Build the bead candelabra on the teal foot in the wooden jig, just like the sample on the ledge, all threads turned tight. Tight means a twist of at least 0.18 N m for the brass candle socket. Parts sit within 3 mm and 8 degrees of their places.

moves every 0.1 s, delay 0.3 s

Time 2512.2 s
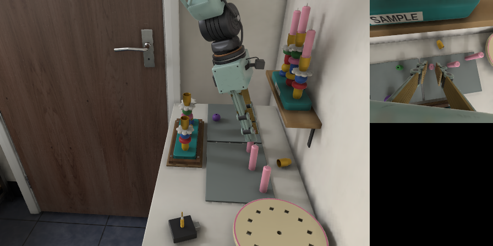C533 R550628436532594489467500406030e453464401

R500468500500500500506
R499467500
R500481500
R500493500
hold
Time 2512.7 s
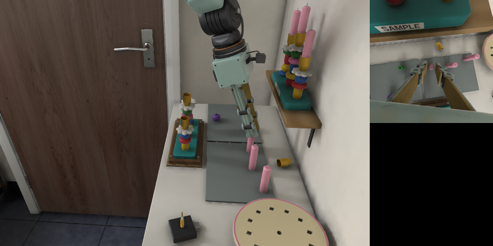C533 R549619436533594489467500406036e449457399

hold
hold
hold
hold
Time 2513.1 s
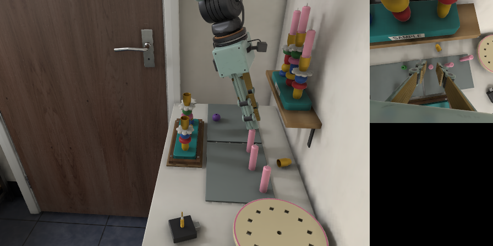C533 R549616436532594489467500406036e449456399

R501515500
R501529500
R501533500
R500523500
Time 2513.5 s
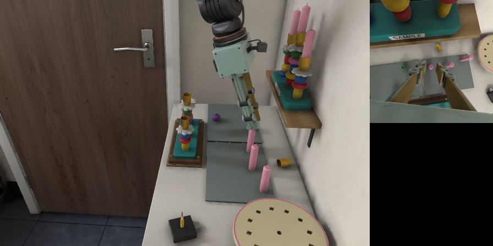C533 R549617436532594489467500406036e450458399

R500510500
hold
hold
R500499500500500500478
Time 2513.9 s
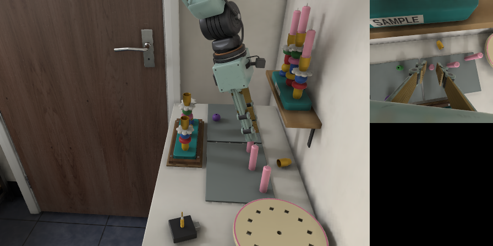C533 R550628436532594488467500406036e453464401

hold
hold
hold
hold
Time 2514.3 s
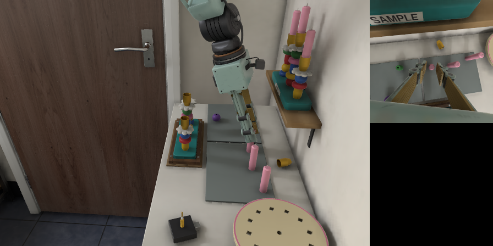C533 R550628436532594488467500406035e453464401

hold
hold
R500500500500500500493
R500500500500500500504
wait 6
R500491500
R500484500
R499490500
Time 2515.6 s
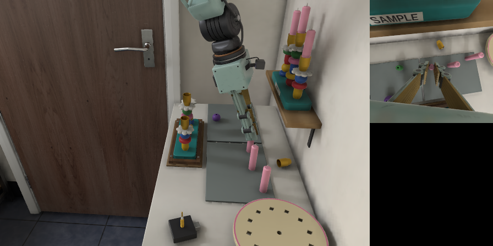C533 R550628436532594488467500406018e453464401

R500504500
R501512500
R501510500
R500506500
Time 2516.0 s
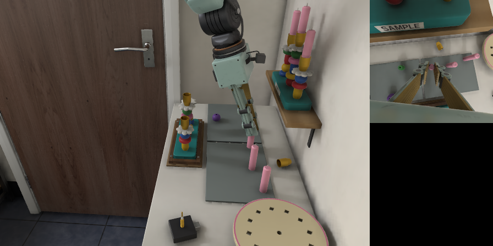C533 R550625436532594488467500406018e452462401

hold
hold
hold
R500501500500500501511
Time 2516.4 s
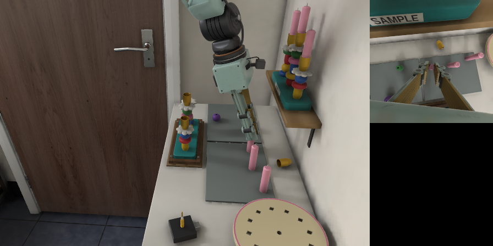C533 R550628436533594488467500406018e453464401

hold
hold
hold
hold
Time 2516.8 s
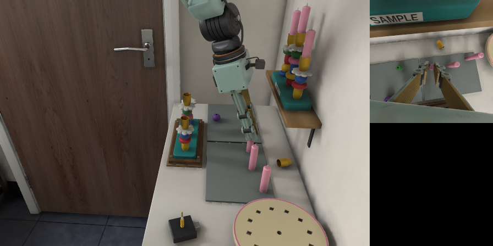C533 R550628436532594488467500406018e453464401

hold
hold
hold
hold
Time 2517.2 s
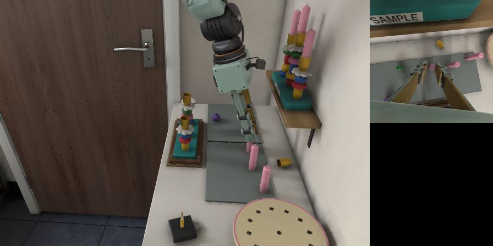C533 R550628436532594489467500406030e453464401

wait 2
R500483500
R500468500500500500506
R499467500
R500481500
R500493500
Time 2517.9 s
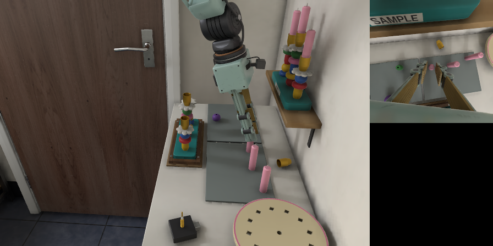C533 R550624436532594489467500406030e451460400

hold
hold
hold
hold
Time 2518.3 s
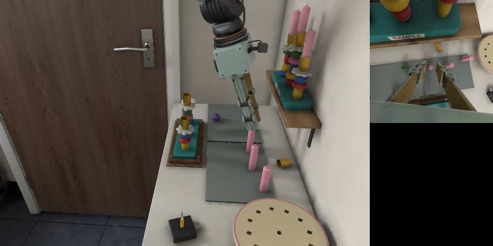C533 R550616436532594489467500406036e449457399

hold
R500515500
R499530500
R500533500
R499522500500500499500
